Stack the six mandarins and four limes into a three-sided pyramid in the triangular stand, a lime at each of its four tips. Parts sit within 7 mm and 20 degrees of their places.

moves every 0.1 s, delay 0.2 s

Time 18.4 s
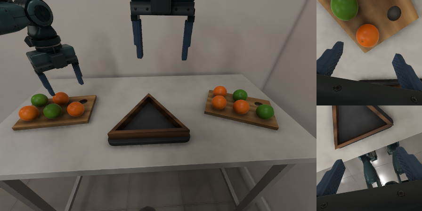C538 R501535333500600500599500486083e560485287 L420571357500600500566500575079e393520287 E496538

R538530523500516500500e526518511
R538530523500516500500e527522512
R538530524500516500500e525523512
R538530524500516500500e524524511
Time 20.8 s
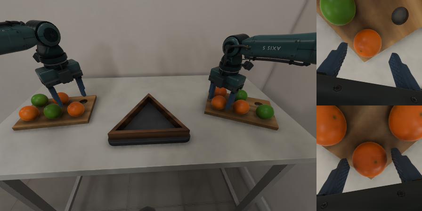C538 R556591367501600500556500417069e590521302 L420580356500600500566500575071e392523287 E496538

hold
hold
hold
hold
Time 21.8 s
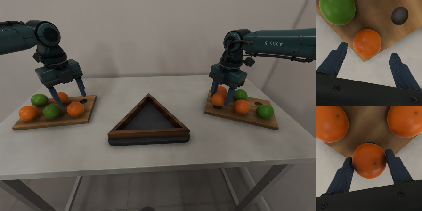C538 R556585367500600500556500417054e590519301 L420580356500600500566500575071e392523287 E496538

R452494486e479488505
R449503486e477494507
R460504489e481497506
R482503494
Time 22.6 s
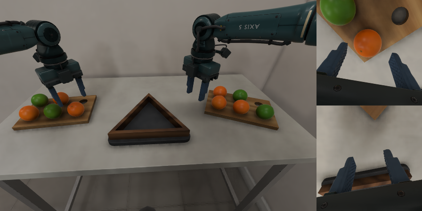C538 R529577359501600500555500417048e579512303 L420580356500600500566500575071e392523287 E496538

R514501504
R531503509
R544505513
R548505514
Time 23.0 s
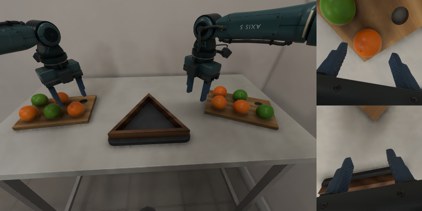C538 R532577360501600500556500417061e580512303 L420580356500600500566500575071e392523287 E496538

R544504513
R537503511
R523502507
R509501503500500500500
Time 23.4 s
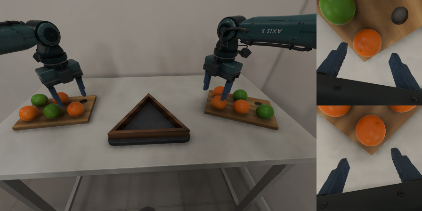C538 R550579366500600500555500417071e588516301 L420580356500600500566500575071e392523287 E496538

R501500500
Re499496499
R500500500
hold
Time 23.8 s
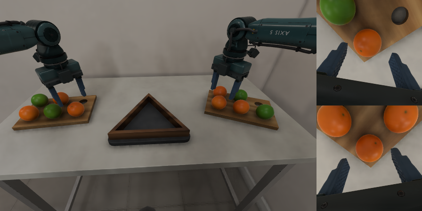C538 R556580367500600500556500417071e590518301 L420580356500600500566500575071e392523287 E496538

R500501500
R500509500
R500520500
R500525500
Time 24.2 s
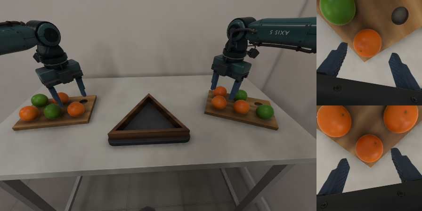C538 R557580367500600500556500417071e590517300 L420580356500600500566500575071e392523287 E496538

R500522500
R500515500
R500510500500500501476
R500506500
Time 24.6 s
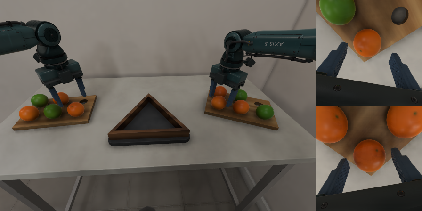C538 R556589367500600500556500417071e590521302 L420580356500600500566500575071e392523287 E496538

R500504500
hold
hold
hold
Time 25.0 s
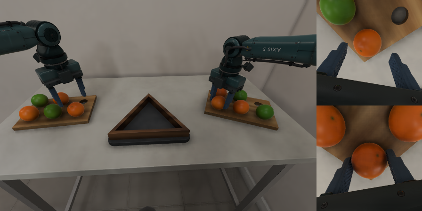C538 R556592367499600500556500417055e591522302 L420580356500600500566500575071e392523287 E496538

hold
R499484500
R496468499
R484460495
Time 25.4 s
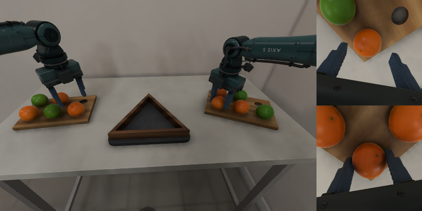C538 R556592367500600499556500417053e591522302 L420580356500600500566500575071e392523287 E496538

R471465491e487479498
R459479489
R451494486500500499500
R448503485
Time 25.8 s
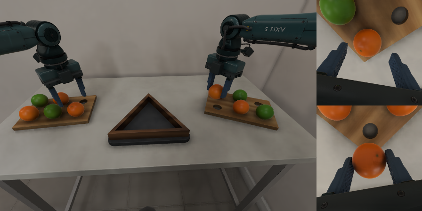C538 R548576365500600500555500417053e588515301 L420580356500600500566500575071e392523287 E496538

R449504485
R448505485e473495507
R447506485e469495507
R448505485
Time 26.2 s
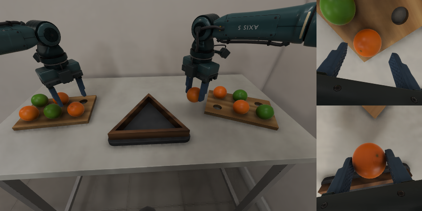C538 R526577358500600500555500417053e578512304 L420580356500600500566500575071e392523287 E496538

R449505485
R456505487
R463504490
R479502495
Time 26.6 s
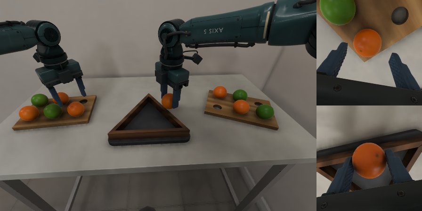C538 R504580352500600500555500417053e564511307 L420580356500600500566500575071e392523287 E496538

R493500498
hold
hold
R499512499 L498511499
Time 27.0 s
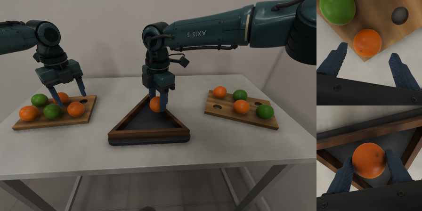C538 R496581349500600500555500417053e557512308 L420580356500600500566500575071e392523287 E496538

R498523498 L498521498
R499524498 L498524498
R500516499 L499519499
R500508500e498500500 L500513499
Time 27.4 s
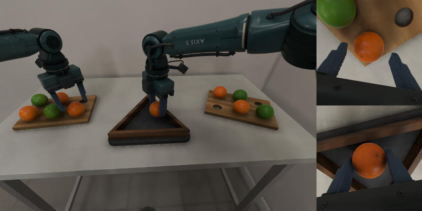C538 R496587349500600500556500417053e557514309 L420586356500600500566500575071e391525287 E496538

R500503501500501500518 L500509500500500500476
R500500500 L500505500
R500500499500500500500 L500503500
R500500500
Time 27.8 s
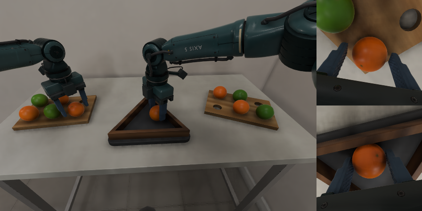C538 R496590349500600500555500416058e556515309 L419591356500600500566500575065e390528287 E496538

hold
hold
hold
hold
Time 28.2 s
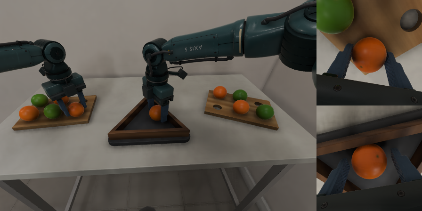C538 R496590349500600500555500417071e557515309 L420592356500600500566500575053e390528287 E496538

hold
R503481501 L501484500
R509465502 L504468500500499500500
R524465507 L517460498500498500500e509480501
R538477513501500499500 L530465496500497500500e514479504
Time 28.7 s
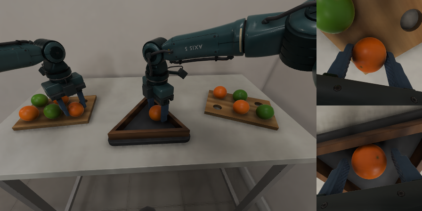C538 R496588349500600500555500417071e557514309 L420590355500600500566500575052e390527287 E496538

R548490517 L543479495500495500500
R551498517501500498500 L550494494500494500500
R552502517 L553503493499494500500
R552503517e526503494 L554505493499494499500e525495514
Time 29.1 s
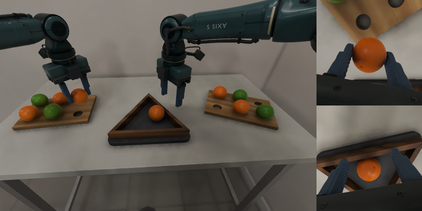C538 R510577354501600501555501416071e567510306 L431576354500600500562500578052e395520288 E496538

R552503517501500498500 L554505493500494499500
R551501517 L553505494500494500500
R551502517 L552505493500494500500
R552502518501500499500 L552505494500494499500e533498512
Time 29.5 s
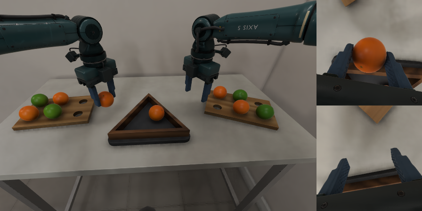C538 R533578362503600502555500417071e579512303 L454577351500600500555500584052e406518294 E496538

R551502517501500498500 L547504494500494499500
R551502517501500498500 L538503495500495500500
R552503517501500498500 L522503497
R551502517 L508501499
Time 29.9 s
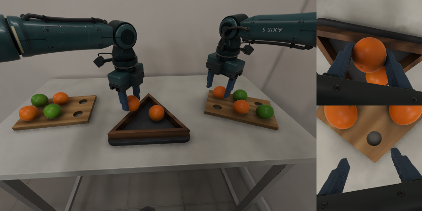C538 R555578369505600503555500417071e587516301 L476580349500600500547500588052e420517300 E496538

R544501515501500499500e502506501
R536501512
R521500507
R508501502500500499500
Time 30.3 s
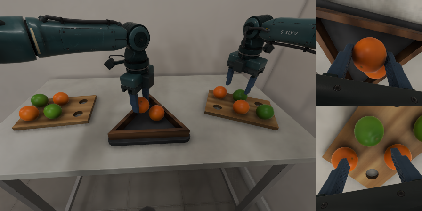C538 R576579376506600504555500417071e591520301 L482580348500600500545500589052e424518301 E496538

hold
R499500500
hold
hold
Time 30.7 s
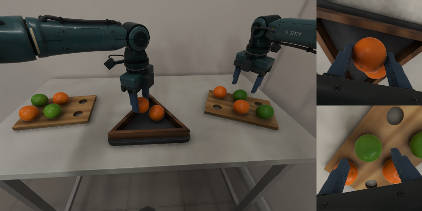C538 R582579378507600504555500417071e591521302 L482580348500600500545500589052e424518301 E496538

R500509501 L498512500
R501518502e504514502 L496523499
R501520503 L497523499
R502517502 L499515500
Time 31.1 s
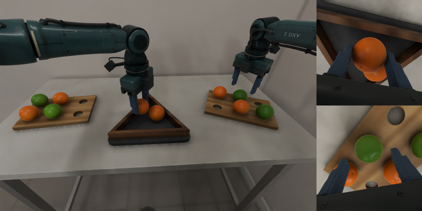C538 R582582379507600505555500417071e590521302 L481584348500600500545500589052e424519301 E496538

R501511501 L500508499
R501508500500500500476 L500504500500499500518
R500504500
R500502500
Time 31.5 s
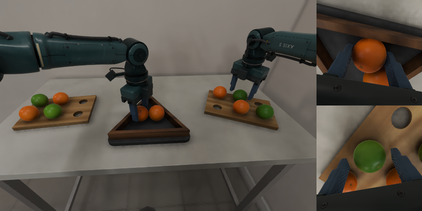C538 R582588379507600505555500417070e591526303 L481590348500600500545500589052e423522302 E496538

hold
hold
hold
hold
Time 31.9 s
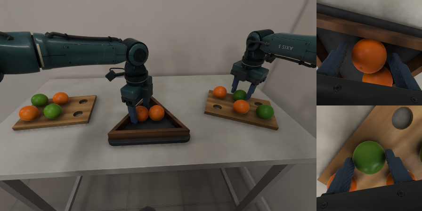C538 R582589379507600504555500417053e591527303 L481590348500600500544500590070e423522302 E496538

hold
hold
R499484500501499500500 L497483500500501500500e499489496
R496468499500498500500 L492467502
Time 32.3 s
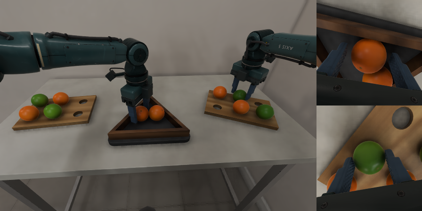C538 R582589379507600505555500417052e591527303 L481590348500600500544500590070e423522302 E496538

R485460496500495500500 L479465506501502501500
R471464495499491500500 L465476510502504502500
R459478493499488500500 L454489513502506502500
R451492491499485500500 L451498514502506502500e474501491
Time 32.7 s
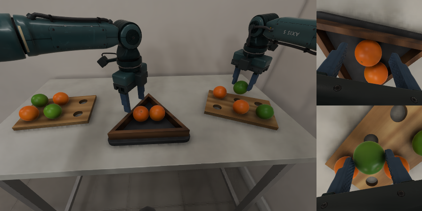C538 R578576378507600506560500420052e591522302 L474578350499600501547500589070e420517300 E496538

R449501490498484501500 L450502515502506503500e477501491
R448502490498483501500 L450502515502506503500e478503491
R448503490498483501500 L450503514502506503500e479505492
R447504490499483501500 L450503514502506503500e481505492
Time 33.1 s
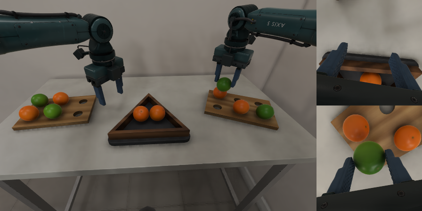C538 R557573374505600505576499435052e586518303 L453577356496600504555499584070e410517296 E496538

R447504490499484501500 L450502514502505503500
R449504490499484501500 L451502514502505503500
R447503490498483501500e471499508 L450502514502506503500
R448503490499484501500e469499508 L450503514502506503500
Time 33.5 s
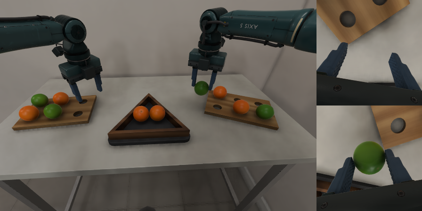C538 R534575370503600504590499456052e578517306 L432578362492599507562499579070e401519292 E496538

R448503490499484501500e468502507 L450502514502506502500
R448504490499483501500e466503506 L451502514502506503500
R448503490498483501500 L457502513502505503500
R449503490499484501500 L465502510502504502500
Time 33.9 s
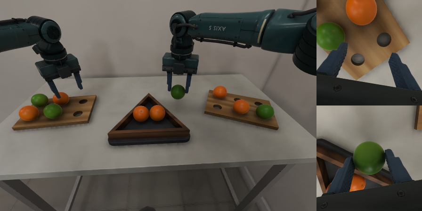C538 R512576365501600502598499480052e565518309 L410578368490599510569499573070e396523290 E496538

R455503491499486501500 L480501506501502501500
R463503493499488500500
R479501496
R493500499500498500500
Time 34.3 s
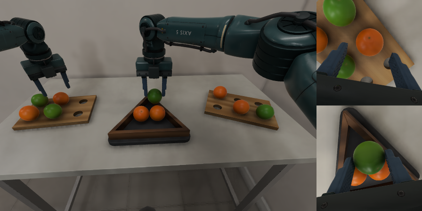C538 R491578361501600500600499503052e549520311 L398579371489599512572500569070e395525290 E496538

L500499500
hold
R500502500 L499502500
R500512501 L498512501
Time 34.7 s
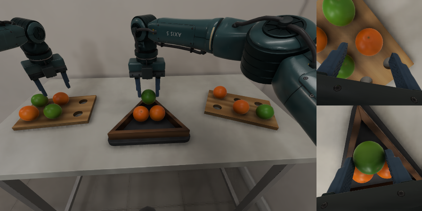C538 R488578361501600500600499507052e544522311 L398579371488599513572500569070e395525290 E496538

R501522502500500501500 L497522503
R500522501 L497524504
R500515500 L498520503e502506503
R500507500 L498514502
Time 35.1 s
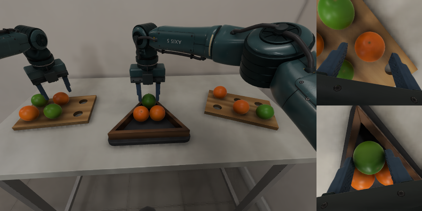C538 R488584361500600500600500507052e544524311 L397585372488599512572500569070e395528290 E496538

R500503500500500500519 L499509501500500500476
R500501500 L500505500
L500502500
L499501500
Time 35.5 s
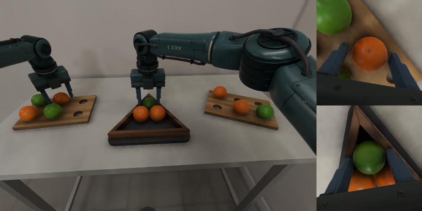C538 R488587361500600500600500506062e545526312 L397591373488599512572500569064e395530291 E496538

L499501500
hold
hold
hold
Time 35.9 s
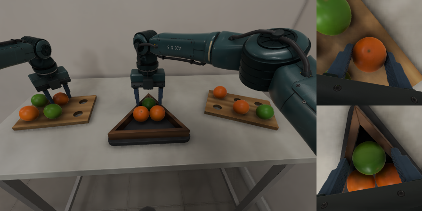C538 R488587361500600500600500507071e545526312 L397591373488599512572500569052e395531292 E496538

hold
R504481500500501500500 L501484500
R510464499500503500500 L504467499500501500500
R526465497501508500500 L517458494500504500500
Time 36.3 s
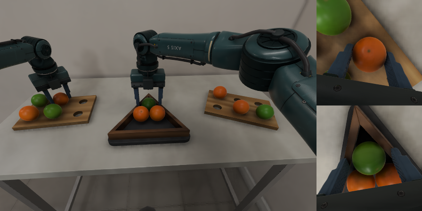C538 R488587361500600500600500506071e545526312 L396591373488599512572500569052e395531291 E496538

R543479496500512500500 L530463488499507500500
R553492497500515500500e549486493 L542476483498509499500e499482494
R555500496499516500500e548490491 L549490480497510499500e502486496
R556503495499516500500e548494489 L551499479497511499500e503491499
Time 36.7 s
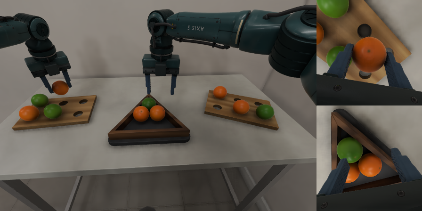C538 R501574360499600501600501493071e555519310 L405575369489599513577500564052e395524290 E496538

R557504496500515500500 L553501480497512499500e505495502
R556504496500515499500 L553500480497512498500e508495504
R556503495499516499500 L553501479497511498500e511495506
R555503495499516500500 L552501479497511498500e513495507
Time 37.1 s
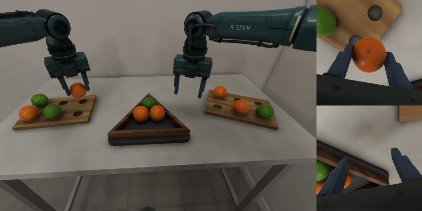C538 R526576358499600501595501470071e577515306 L428574361492599510587502550052e396519289 E496538

R556503496500516500500 L553501479497512499500e516495508
R556504496500516500500 L552501479497511499500e519495509
R556504495500516500500 L552501479497511499500
R556503496500515499500 L552500479497511498500
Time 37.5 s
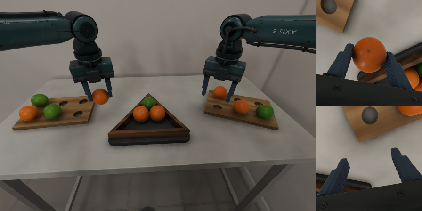C538 R550577357499600501585501448071e594516298 L450575352495600507594502535052e402517291 E496538

R556503496499515499500 L553501478497512498500
R556503496499516500500 L552502479497512498500e528498511
R555503495500516500500 L550503480497511499500e530498510
R549503496500514500500 L541510483498509499500e525503509
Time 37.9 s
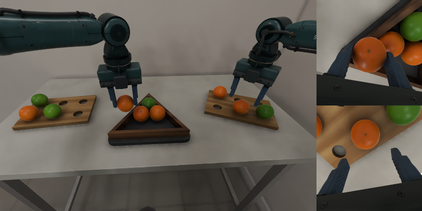C538 R574578355500600500571500430071e607519289 L473575343498600503598501518052e412516296 E496538

R541503497500511499500 L529517487499506499500e518507507
R523502498500507499500 L514513494499503499500
hold
R500499500
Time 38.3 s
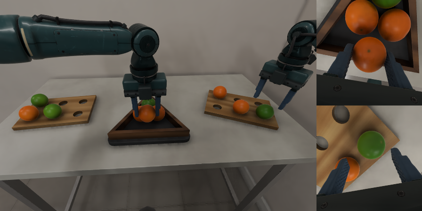C538 R593579353500600500556500417071e614522281 L488580336499600500600501507052e422517300 E496538

hold
R500501500 L500501500
R500509500 L500511500
R501517501 L499521500
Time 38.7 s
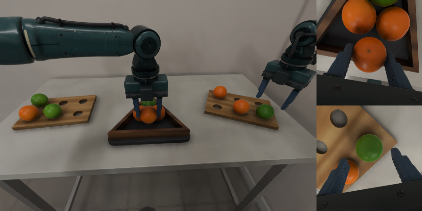C538 R594579353500600500555500417071e615523281 L489580336500600500600500506052e423517300 E496538

R501519501e500503502 L499522500
R500516500 L500515500
R499510500500499500500 L500507500
R500507500500499500475 L500503500500500500518
